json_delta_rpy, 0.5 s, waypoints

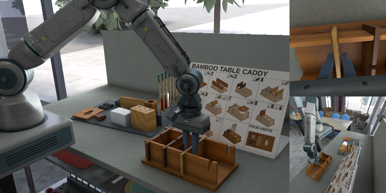R 384 -438 876, 0 0 -100, -2 100 0, 18. Base. Camera -325 -913 1345, 69 65 -32, 66 -75 -7

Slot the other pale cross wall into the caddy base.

{"arm": {"position": {"x": 15.4, "y": 54.7, "z": 42.7}, "rotation": {"roll": 0.0, "pitch": -0.1, "yaw": -7.9}}, "base": {"forward": 0.1, "left": 0.0, "turn_left": 0.0}}
